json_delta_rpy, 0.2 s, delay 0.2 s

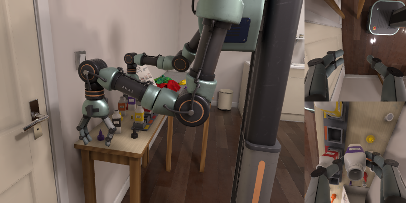R 542 -422 147, 0 0 -100, 97 23 0, 40, tips 0 -29 145, 12 28 146, -12 28 146. L 429 226 173, 0 0 -100, -100 1 0, 56, tips 0 37 145, 12 -36 147, -12 -36 147. Base. Camera 85 833 513, 24 -93 -28, -97 -26 2

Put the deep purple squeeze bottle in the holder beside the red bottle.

{"right": {"position": {"x": -18.4, "y": -42.2, "z": -2.4}, "rotation": {"roll": 0.1, "pitch": 0.1, "yaw": -3.6}, "grip": 0.20}, "left": {"grip": 0.45}}
